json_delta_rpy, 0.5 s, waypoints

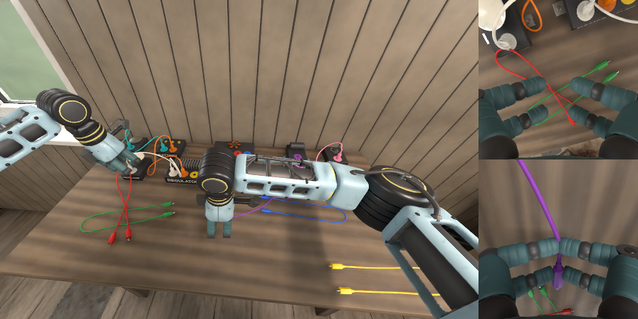R 383 77 69, 10 4 -99, -99 -5 -10, 0, tips 19 -4 106, 19 6 106, -19 11 106, -19 -11 106. L 486 379 139, 17 -7 -98, -34 -94 0, 22, tips 19 19 109, 19 -19 109, -19 -19 109, -19 19 109. Base. Camera 136 9 528, 73 6 -68, 8 -100 0

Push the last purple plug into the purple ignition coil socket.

{"right": {"position": {"x": 52.1, "y": -43.3, "z": 29.3}, "rotation": {"roll": 16.9, "pitch": 2.0, "yaw": -48.0}, "thumb": {"thumb_x": 0.0, "thumb_y": 12.9, "thumb_z": -12.9}, "index": {"index_x": 0.0, "index_y": -18.9, "index_z": -20.0}, "middle": {"middle_x": 0.0, "middle_y": -19.9, "middle_z": -19.4}, "ring": {"ring_x": 0.0, "ring_y": 20.2, "ring_z": -19.5}}, "left": {"position": {"x": 0.1, "y": 0.0, "z": -0.3}, "thumb": {"thumb_x": 0.0, "thumb_y": -0.7, "thumb_z": 0.2}, "index": {"index_x": 0.0, "index_y": -0.7, "index_z": 0.2}, "middle": {"middle_x": 0.0, "middle_y": -0.1, "middle_z": 0.4}, "ring": {"ring_x": 0.0, "ring_y": 0.3, "ring_z": -0.1}}, "base": {"forward": 0.0, "left": -0.1, "turn_left": 0.0}}
